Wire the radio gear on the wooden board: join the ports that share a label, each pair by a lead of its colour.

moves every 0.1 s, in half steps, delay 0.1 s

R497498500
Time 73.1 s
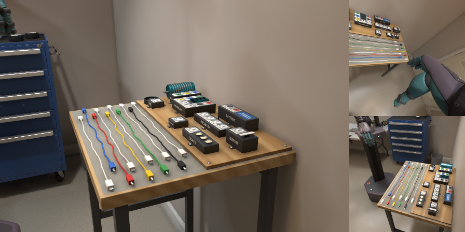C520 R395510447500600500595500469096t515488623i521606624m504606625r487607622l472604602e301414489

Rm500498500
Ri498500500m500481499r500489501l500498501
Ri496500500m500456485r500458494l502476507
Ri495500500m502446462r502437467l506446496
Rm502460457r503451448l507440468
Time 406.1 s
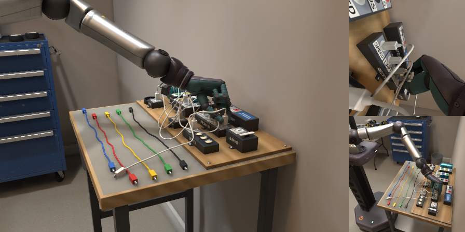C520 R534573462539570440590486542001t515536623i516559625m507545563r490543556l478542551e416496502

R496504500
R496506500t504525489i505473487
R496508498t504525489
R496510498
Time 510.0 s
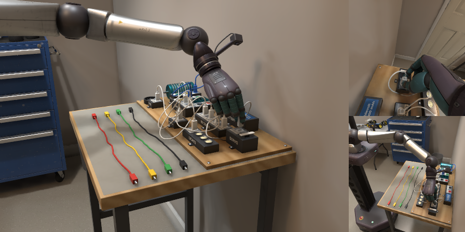C520 R542567446538593500516493402000t511535625i516556626m507544568r490541560l479540554e429509492

R498504498
R498502498
R500502498
hold
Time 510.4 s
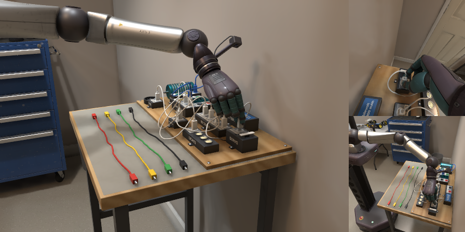C520 R542568446538593498517491402000t511535625i516556626m507544568r490541560l479540554e429511492

hold
hold
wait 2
R498500498
R498502498
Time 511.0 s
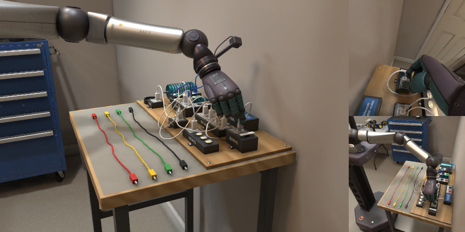C520 R542568446538593498517491402000t511536625i516556626m507544568r490541560l479540554e429511492

R498502496500494500500
R498502496500492500500
R498502496500500500500
R498502498500510500500t502508498i501493498
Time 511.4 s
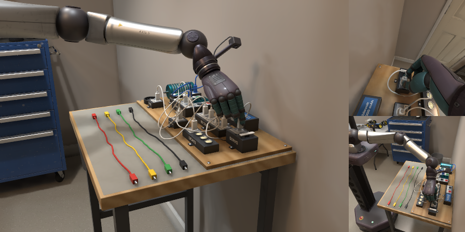C520 R542568446538593498519491402000t511536625i516556626m507544568r490541560l479540554e429511492

R498502498500504500500t501509497i501492497m500500499r500501499l500501499
R498502498500492500500t501510497i502491497m500501498r500501498e494506504
R498502496500492500500t501511497i502490497m500500497r500501497l500501498
R498502496500498500500t501512496i502490496m500500497l500501498
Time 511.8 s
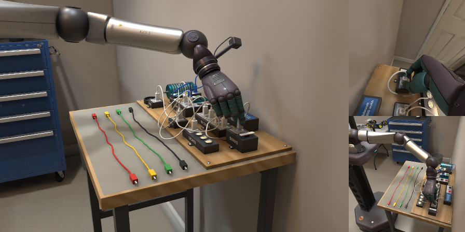C520 R541568446537593498519490402000t510536624i517555625m507544566r490542559l478541553e428511492

Rm500500497r500501498
Rm500501498
Rt503510497l500500499
hold
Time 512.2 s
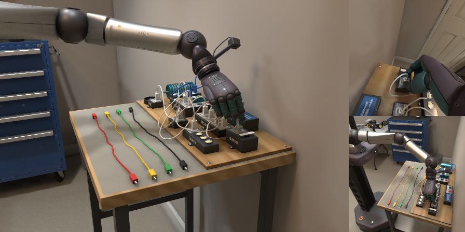C520 R541569446537593498519490402000t507537624i518554625m507545563r490543557l478542552e428512492

hold
Rt504509498i500493498r500500499
R500500498i500494498
Rt505508498
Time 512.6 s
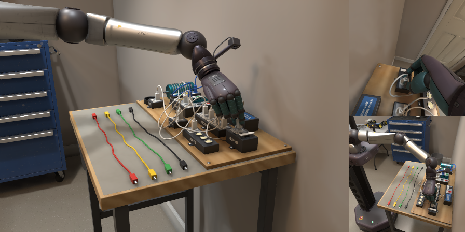C520 R541569446537593498519490402000t507537624i517554625m507545563r490543556l478542551e428512492

R500502498m500500501r500500501l501500501
Rt504507498i500494498
Rt504507498m500499502
Rr500499501l500500501
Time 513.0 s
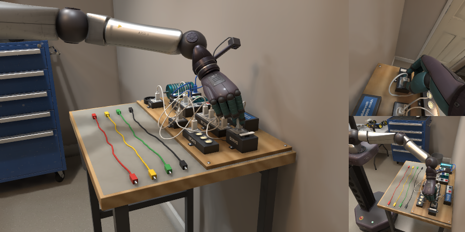C520 R541569446537593498519490402000t508536624i517555625m507545563r490543557l478542551e428512492

Ri501495498
R500502498
Rt504507499m500500501r500500501l501499501
hold
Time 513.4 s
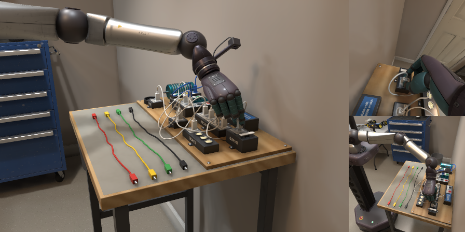C520 R541569446537593498519490402000t509536624i517555625m507544565r490542558l478541552e428512492

hold
hold
R500502496500510500500
R500502496500520500500
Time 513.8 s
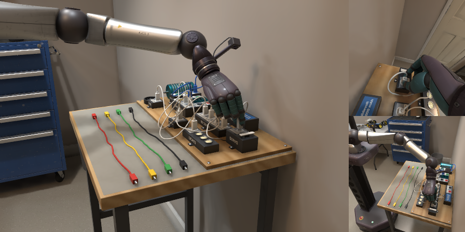C520 R541569446537593498519490402000t510536624i517555625m507544566r490542559l479541553e428512492

R502502498500528500500
R502502496500530500500
R502502496500528500500
R500502496500522500500
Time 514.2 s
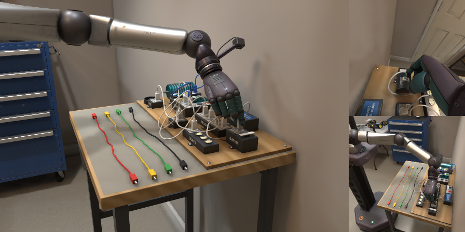C520 R542569446537593493505490401000t510536624i517555625m507544566r490542559l479541553e432514488

R500504496500508500500
R500504496502494500500
hold
R500504496500492500500
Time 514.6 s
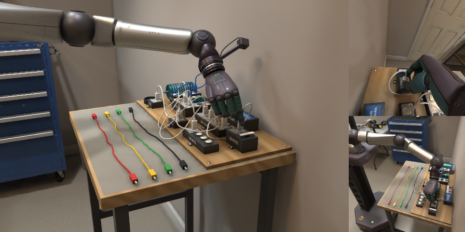C520 R542569446536593491500490400000t510536624i516555625m507544566r490542559l479541553e433514488

hold
hold
R498502496500500500500
hold
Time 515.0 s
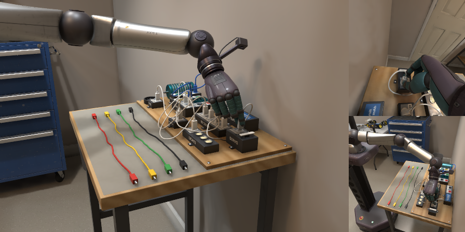C520 R542569446537593492503490401000t510536624i516555625m507544566r490542559l479541553e432513488

hold
hold
R500504496500488500500
R498504496500478500500
